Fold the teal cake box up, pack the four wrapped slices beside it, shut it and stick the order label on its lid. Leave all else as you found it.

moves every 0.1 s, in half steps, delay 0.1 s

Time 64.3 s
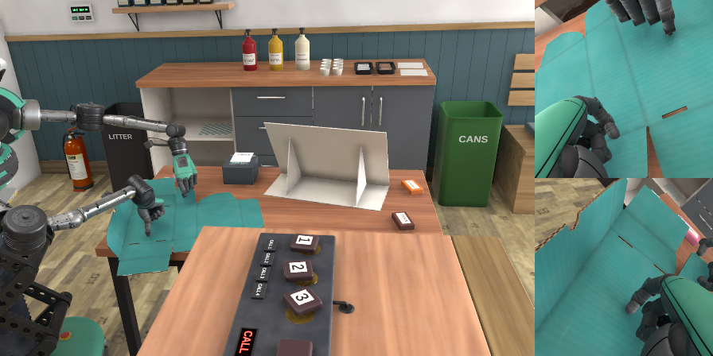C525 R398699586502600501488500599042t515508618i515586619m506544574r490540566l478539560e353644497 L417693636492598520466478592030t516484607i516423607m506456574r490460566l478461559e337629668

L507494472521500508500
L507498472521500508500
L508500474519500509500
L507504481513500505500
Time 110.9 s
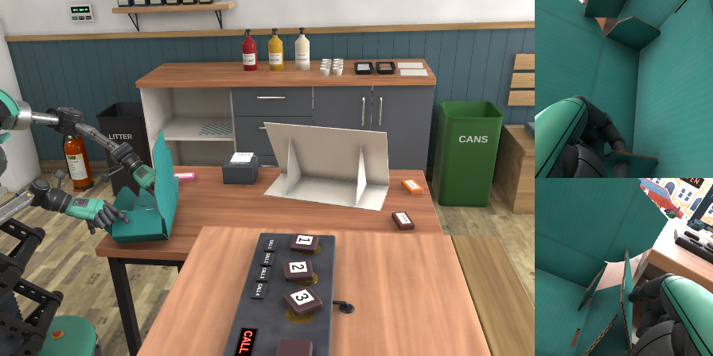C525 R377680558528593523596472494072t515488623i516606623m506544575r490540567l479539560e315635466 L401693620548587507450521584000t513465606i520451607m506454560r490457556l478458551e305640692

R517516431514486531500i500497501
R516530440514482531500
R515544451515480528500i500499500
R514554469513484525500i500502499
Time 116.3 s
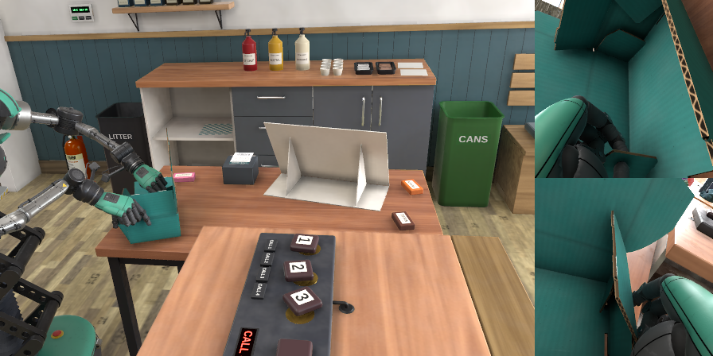C525 R392684568518596521598484490068t516487623i515597626m506544574r490540567l479539560e329640480 L401693620548587507450521584000t513465606i520451607m506454560r490457556l478458551e305640692

R518484511493474470500
R508488518494470478500i506504499
R507490525496464491500
R508494532499460503500t498503501i508508499
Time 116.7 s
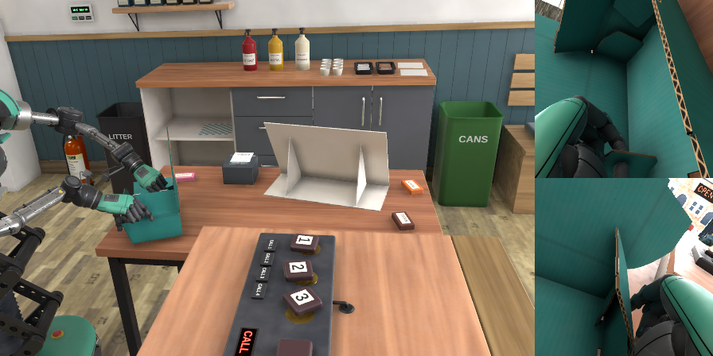C525 R395683568530594519595469506068t516486623i512594626m506544575r490540567l479539560e328638477 L402693620548587507450521584000t513465606i520451607m506454560r490457556l478458551e305640692

R507498534502462514500i510508499
R506502537502466523500i511507499
R505508535501472530500t500499500i512505500
R500512533501478535500i513503501
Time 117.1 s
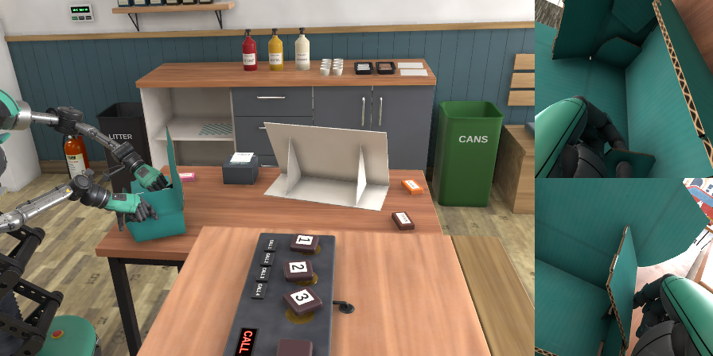C525 R396683569514596523595481524067t514489623i511599624m506544575r490540567l479539560e328634476 L402694622548587508449520584000t516466607i519450608m506454560r490457556l478458551e305639692

R492510535501486537500t501499500i514501501e531482523
R483512534500494538500i515498502e530484526
R475520531498496538500i516496502
R473526528497496537500i517492504
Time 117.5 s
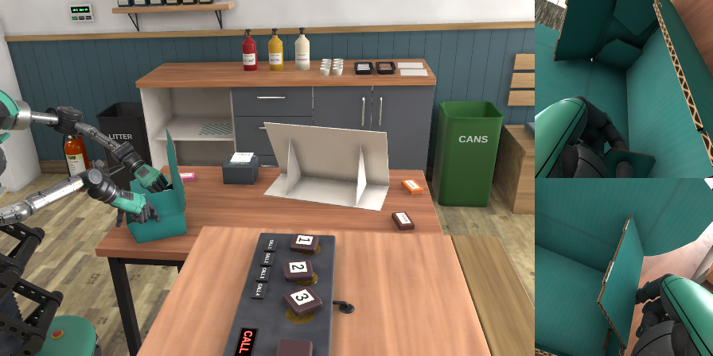C525 R395683569492597523598503521073t515488623i510608622m506544575r490540567l479539560e332630479 L402694622548588508449520584000t516466607i519450608m506454561r490457556l478458551e305639692

R472538526499492527500i518486506 L491552489
R473550523i518480508
R476552524i519475509
hold
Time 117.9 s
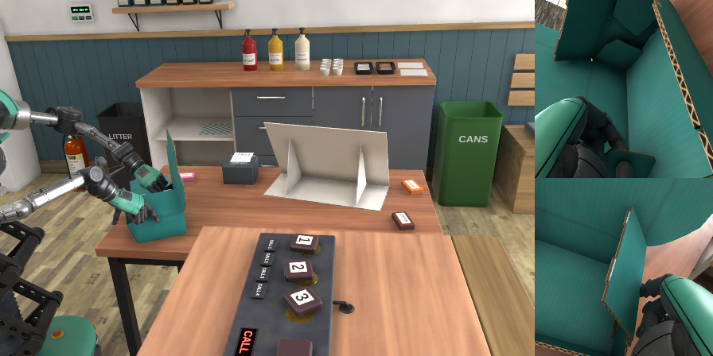C525 R392683569487596524598509517078t515488623i510617617m506544575r490540567l479539560e333629479 L402694622548587508449520584000t515466607i519450608m506454561r490457556l478458551e305639692

Ri520473510
R480542524496484520500
hold
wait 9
R484532514
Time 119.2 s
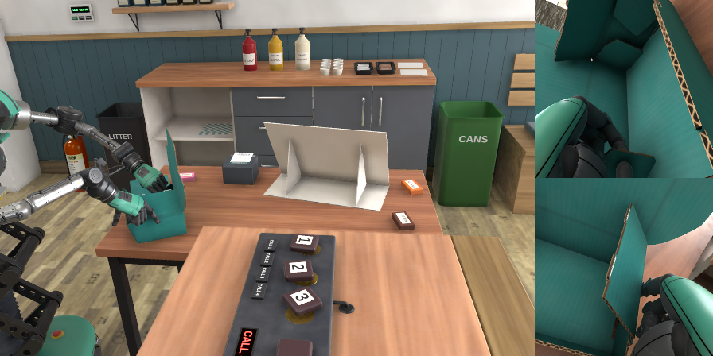C525 R392684569488596524598508517077t515488623i510617617m506544575r490540567l479539560e333630479 L402694622548588508449520584000t515466607i519450608m506454561r490457556l478458551e305639692

R485524507
R480522505i519473510
R471518509
R460518514 L490554492
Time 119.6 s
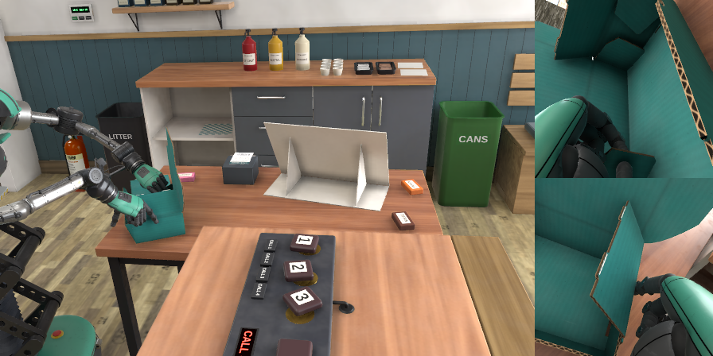C525 R392683567485596524598511518075t515488623i519613621m506544575r490540567l479539560e332629478 L402694621548588508449520584000t516466607i519450608m506454561r490457556l478458551e305639692

R457522517i512479506
R456522520i510483504
R461518520i508487503
R474514510i507491502
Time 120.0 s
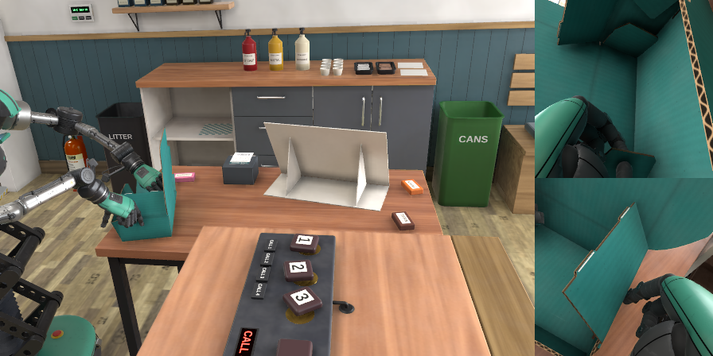C525 R384684567482596522597514519068t515488623i521598626m506544575r490540567l479539560e330629476 L401694621548587507450520584000t516466607i519450608m506454561r490457556l478458551e305640692

R489510496i506495501
R502508486i504497501
R509506481i501497500
R510506482i498501500 L494554496
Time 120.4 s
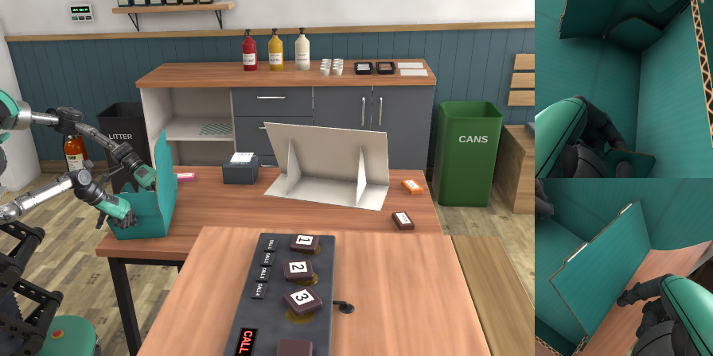C525 R381684565479595522596516523065t515488623i527592628m506544575r490540567l479539560e328628474 L401694621548587507450521584000t516466607i519451608m506454560r490457556l478458551e305640692

Ri491511497
Ri491513497
Ri492510497
hold
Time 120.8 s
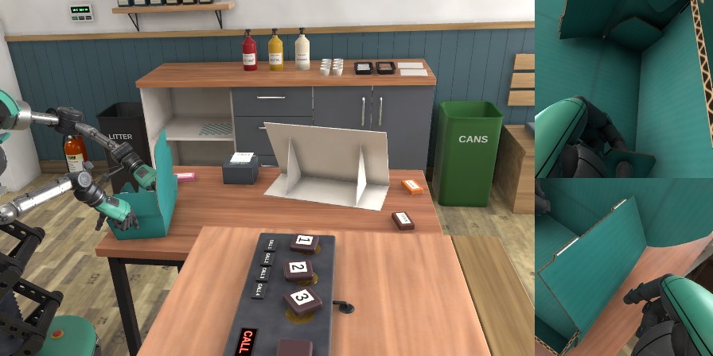C525 R382684564478595522596516523071t515488623i518603625m506544575r490540567l479539560e327628473 L401694621548587507450521584000t516466607i519451608m506454560r490457556l478458551e305640692

hold
R509506500
R511508499
R511508499
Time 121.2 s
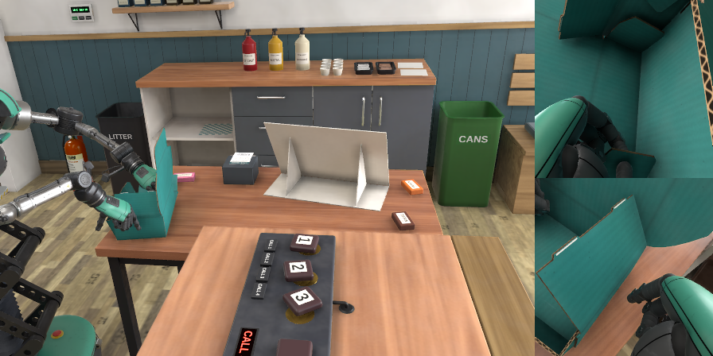C525 R382685564478595522596517523071t515488623i516605624m506544575r490540567l479539560e327628473 L401694621548587507450521584000t516466607i519451608m506454560r490457556l478458551e305640692

R509506500
hold
hold
hold
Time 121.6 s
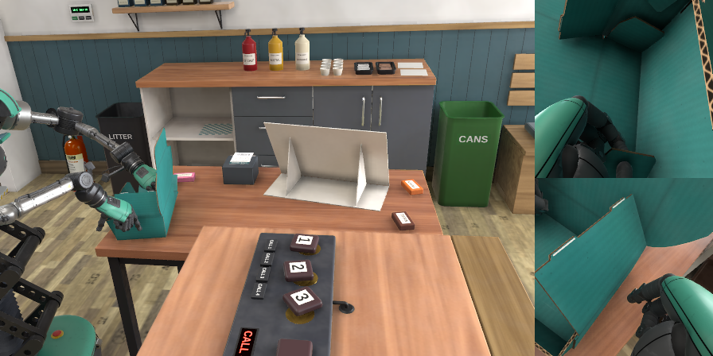C525 R382685564478595522596517523071t515488623i516605624m506544575r490540567l479539560e327628473 L401694621548587507450521584000t516466607i519451608m506454560r490457556l478458551e305640692

hold
hold
R496502502499510489500
R488500503500520476500
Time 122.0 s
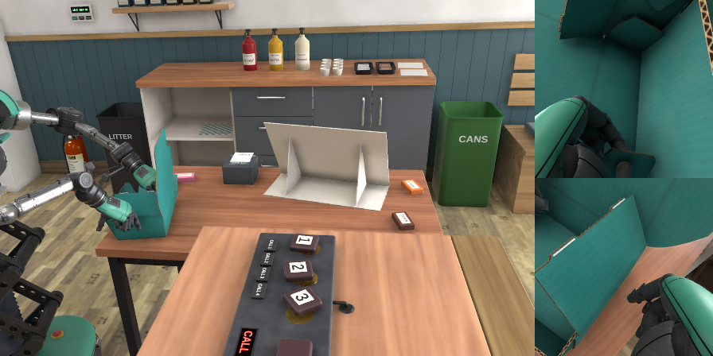C525 R382685564479595522596516523071t515488623i516605624m506544575r490540567l479539560e327628473 L401694621548587507450521584000t516466607i519451608m506454560r490457556l478458551e305640692

R485498505500524471500
R485498507500524471500
R488498508500524471500e496514502
R488498508500524471500
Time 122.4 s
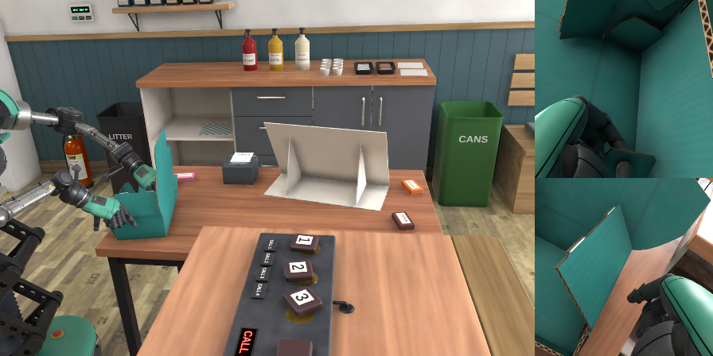C525 R379684565504597524600495506071t515488623i516605624m506544575r490540567l479539560e324630471 L401694621548587507450521584000t516466607i519451608m506454560r490457556l478458551e305640692

R492500512498526472500
R493502519497530475500
R497502523496532478500
R501500526495530480500
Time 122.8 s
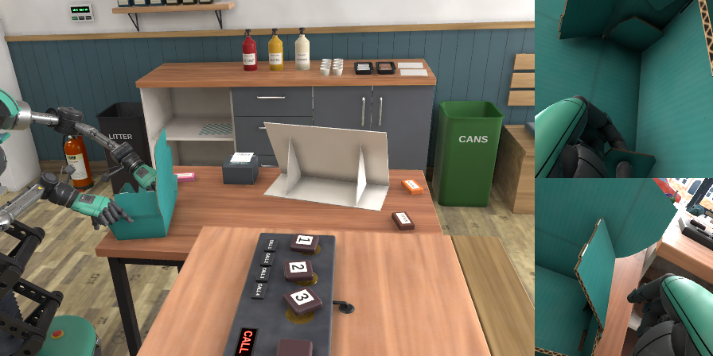C525 R376682568528594520596475486071t515488623i516605624m506544575r490540567l479539560e326636475 L401694621548587507450521584000t516466607i519451608m506454560r490457556l478458551e305640692

R515500524495518485500
R531498519495506489500
R540496515495496494500e517492514
R543496511495488494500
